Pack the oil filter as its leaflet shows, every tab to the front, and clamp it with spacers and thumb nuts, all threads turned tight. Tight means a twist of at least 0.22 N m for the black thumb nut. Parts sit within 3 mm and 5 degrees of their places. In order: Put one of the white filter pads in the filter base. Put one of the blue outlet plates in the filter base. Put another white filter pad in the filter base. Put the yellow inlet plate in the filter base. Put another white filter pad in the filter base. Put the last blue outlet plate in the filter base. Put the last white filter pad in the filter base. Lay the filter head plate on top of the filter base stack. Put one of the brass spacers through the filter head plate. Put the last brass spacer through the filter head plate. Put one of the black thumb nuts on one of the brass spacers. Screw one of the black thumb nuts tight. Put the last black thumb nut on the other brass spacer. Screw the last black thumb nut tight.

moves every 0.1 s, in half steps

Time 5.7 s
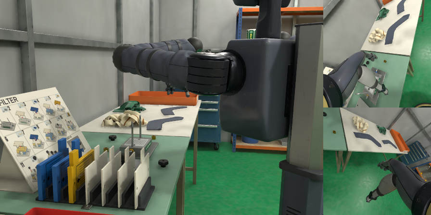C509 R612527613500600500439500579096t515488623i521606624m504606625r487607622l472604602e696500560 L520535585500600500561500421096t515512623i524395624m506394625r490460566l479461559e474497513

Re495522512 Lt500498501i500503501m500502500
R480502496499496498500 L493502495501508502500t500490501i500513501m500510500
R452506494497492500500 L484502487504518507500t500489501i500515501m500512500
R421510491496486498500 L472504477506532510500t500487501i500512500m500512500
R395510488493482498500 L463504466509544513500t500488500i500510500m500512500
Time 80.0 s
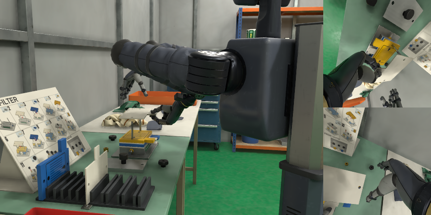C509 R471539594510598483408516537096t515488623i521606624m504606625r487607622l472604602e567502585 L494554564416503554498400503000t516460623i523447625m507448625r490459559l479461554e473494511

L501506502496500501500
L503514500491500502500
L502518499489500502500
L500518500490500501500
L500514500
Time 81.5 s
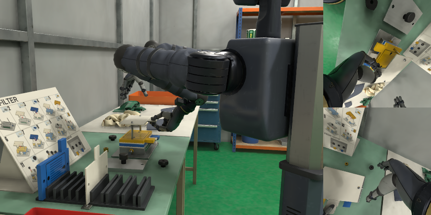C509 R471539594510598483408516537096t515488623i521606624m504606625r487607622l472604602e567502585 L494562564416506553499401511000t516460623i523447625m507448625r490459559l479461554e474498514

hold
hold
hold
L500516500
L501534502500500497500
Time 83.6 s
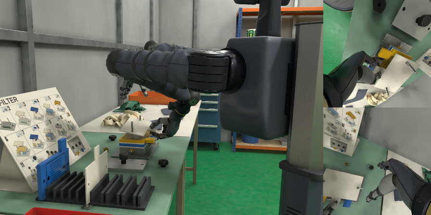C509 R471539594510598483408516537096t515488623i521606624m504606625r487607622l472604602e567501586 L494570564419524553479403513005t515463623i522442625m507443626r490459559l479461554e469501508

Lt500506502i501496500r500500504l501500504
Lt500503501m500497500l500500503
Li500499501r500500503
Lr500500502l500500502
Li500501500r500500502
Lr500500502
Ll500500501
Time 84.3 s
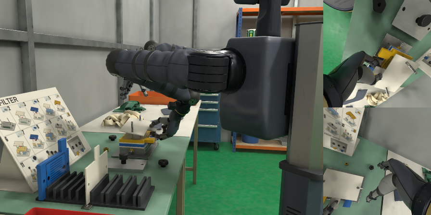C509 R471539594510598483408516537096t515488623i521606624m504606625r487607622l472604602e567501586 L494570564419524553479403513013t515467624i523439626m507438625r490459565l478461559e469501508

hold
Lr500501501
hold
L504498499
L523498496
L540494492499502498500
L531480478499500490500
L504464462497498479500
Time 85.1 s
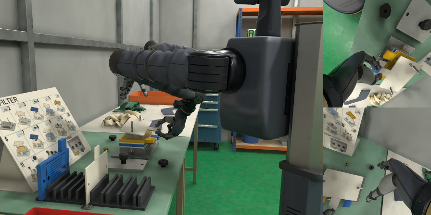C509 R471539594510598483408516537096t515488623i521606624m504606625r487607622l472604602e567501586 L500568562420527553476404513013t515467624i523439626m507438625r490460566l478461559e470501510

L462456440495498467500
L428454425496498459500
L414458418496498456500
L413464417496498459500
L413468417497498460500
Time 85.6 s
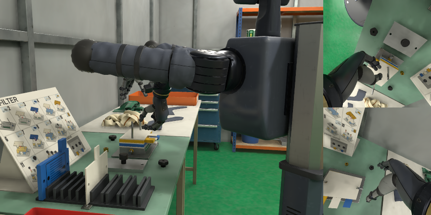C509 R470539594510598483408516536096t515488623i521606624m504606625r487607622l472604602e567501586 L483558542435556550443419516013t515467624i523439626m507438625r490460566l478461559e451496468

L413472417496498461500
L411476415496498461500
L413478414496498464500
L413478414496498464500
L413480414496498464500
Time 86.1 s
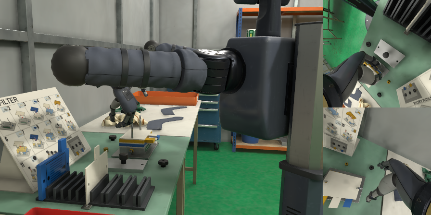C509 R471539594510598483408516537096t515488623i521606624m504606625r487607622l472604602e567501586 L460552518459578548418445517013t515467624i523439626m507438625r490460566l478461559e456501425

L412484412496496464500
L413486411494498463500
L413488411493498461500
L416490411493498461500
L423496416494498463500
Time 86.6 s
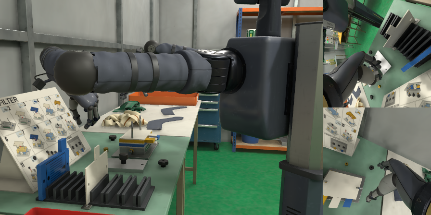C509 R471539594510598483408516537096t515488623i521606624m504606625r487607622l472604602e567501586 L438548493488589544404479517013t515467624i523439626m507438625r490460566l478461559e461504414

L432504427494498466500
L453512448496498474500
L472516471497498484500
L488512486496500493500
hold
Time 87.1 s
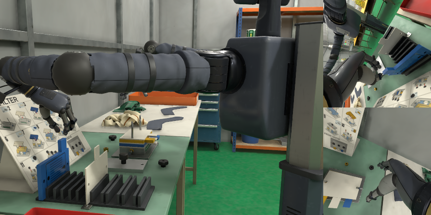C509 R471539594510598483408516537096t515488623i521606624m504606625r487607622l472604602e567501586 L427551481507590543401500516013t515467624i523439626m507438625r490460566l478461559e459504418

hold
hold
L500516500498500501500t500505501i500495500m499496500
L500534500t500506501i500494500m499495500
L500544500
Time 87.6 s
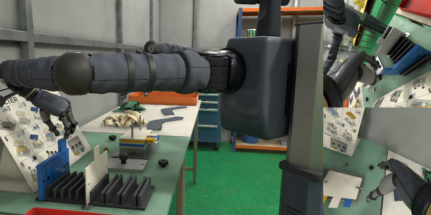C509 R471539594510598483408516537096t515488623i521606624m504606625r487607622l472604602e567501586 L428554481507591542401500516020t515471625i523436625m506435625r490460566l478461559e459505419

L500546500498500501500m500498500
L500540500
L502528499
L500514500
hold
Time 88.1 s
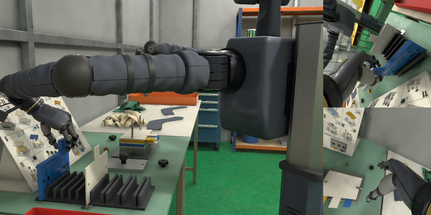C509 R471539594510598483408516537096t515488623i521606624m504606625r487607622l472604602e567501586 L427563481507591541401500517024t515473625i523433626m506433625r490460566l478461559e458506419

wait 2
Lt500493500i500505500m500505500
hold
Lt500493500i500506500m500505500
Lt500494500i500506500m500505500
Lt500494500i500506500m500505500
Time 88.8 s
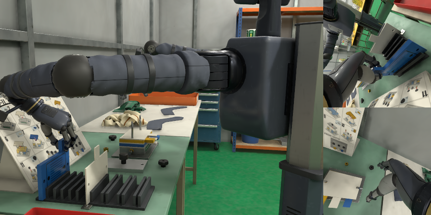C509 R471539594510598483408516537096t515488623i521606624m504606625r487607622l472604602e567501586 L427563481506591541401499516011t515465625i523440626m506439625r490460566l478461559e458506419

Lt500498500i500506500m500505500
Lt501490496i499505498m500503498
Lt503474489i498511495m499509495r500499498l501499498
Lt505461479i497517491m499515491r500500497
Lt506459477i496521490m499518490r500500497l501499497
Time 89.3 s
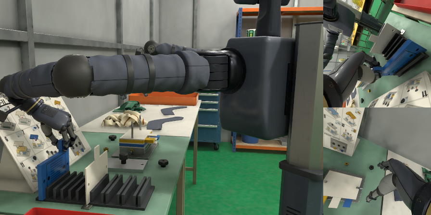C509 R471539594510598483408516537096t515488623i521606624m504606625r487607622l472604602e567501586 L427564481506591541401500516006t515463624i524442625m506442625r490460564l479461558e458506419

Lt505461478r500500497
Lr500500497l501500498
Lm500518490r500500497l500500498
Lr500500497l500500498
hold
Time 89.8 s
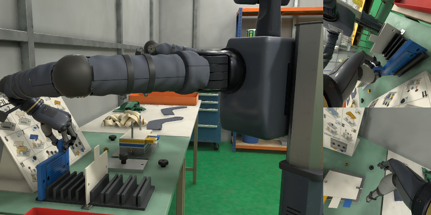C509 R471539594510598483408516537096t515488623i521606624m504606625r487607622l472604602e567501586 L427564481506591541401500516005t516463624i526442625m501442624r490460560l479460555e458506419

Ll502502500
Lm505518490
hold
hold
hold
Li493521490
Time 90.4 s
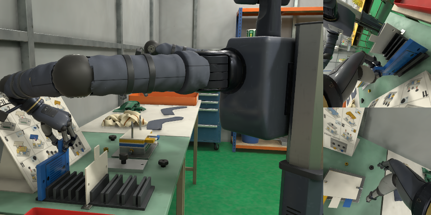C509 R471539594510598483408516537096t515488623i521606624m504606625r487607622l472604602e567501586 L427563481506591541401500516005t517463624i527442625m504442625r490460559l480462554e458506419

hold
hold
hold
hold
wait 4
L501486502
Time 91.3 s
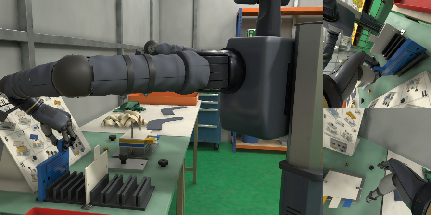C509 R471539594510598483408516537096t515488623i521606624m504606625r487607622l472604602e567501586 L427564481506591541401499517005t516462624i522442625m504442625r490460559l480462554e458506419

L503474503500498500500
L503468500
L503466500
L505464506500500503500
L512464514499500508500
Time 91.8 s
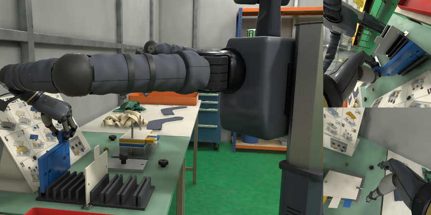C509 R471539594510598483408516537096t515488623i521606624m504606625r487607622l472604602e567501586 L428555482505591542401498516005t516462624i522442625m504442625r490460559l480462554e459505418

L529468533500500518500
L547472555502500527500
L559476568502502533500
L562482576502502536500
L563486580503502534500
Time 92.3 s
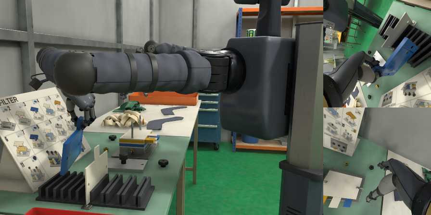C509 R471539594510598483408516537096t515488623i521606624m504606625r487607622l472604602e567501585 L439549497482589542405472517005t518462624i521441625m504444624r490460559l480462554e460504416

L563488583503502534500
L565492584503502534500e481486543
L566494586504502536500e476484558
L566494586504504536500e473484573
L565496584502504536500e472480587
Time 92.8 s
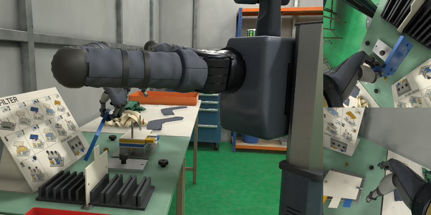C509 R471539594510598483408516537096t515488623i521606624m504606625r487607622l472604602e567501586 L456547521454576546420442518004t520462624i521440626m504446623r490460559l480462554e454501429

L563496583502502536500e475478603
L563498583503502534500e481480613
L562500581503502534500e492476626
L558502577503502537500
L555502574503502537500
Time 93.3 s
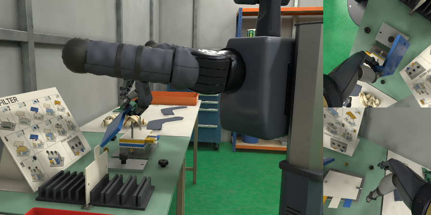C509 R471539594510598483408516537096t515488623i521606624m504606625r487607622l472604602e567501585 L472546543432556548445418517004t521462624i521440626m505446623r490460559l480462554e451495462

L554504569503502534500
L552504566503502534500
L548506565503502537500
L545506562503504537500
L544508557503504537500
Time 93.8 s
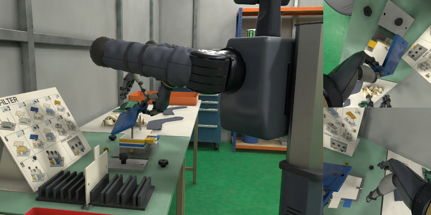C509 R471539594510598483408516537096t515488623i521606624m504606625r487607622l472604602e567501585 L485546562419529551476404516004t522462624i521440626m505447623r490460559l480462554e462493496

L540510553502502536500
L537512550502502536500
L531514539503502531500
L526514530501502526500e553506552
L517514520500502518500
